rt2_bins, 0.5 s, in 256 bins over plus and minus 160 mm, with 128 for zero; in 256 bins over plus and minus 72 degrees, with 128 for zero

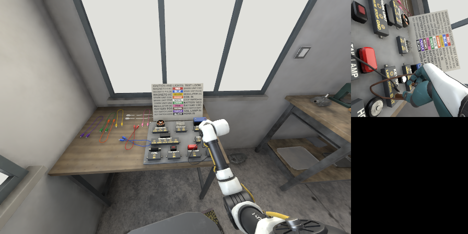R 545 -347 88, 18 -42 -89, 92 40 0, 9, tips 15 30 124, 15 63 125, 6 44 74, -10 40 66, -22 39 59. Base. Camera 92 -10 666, 74 -20 -64, -25 -97 1

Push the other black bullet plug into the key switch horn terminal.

0 128 128 105 128 128 128 232 128 128 128 128 128 128 128 128 128 128 128 128 128 128 128 128 128 128
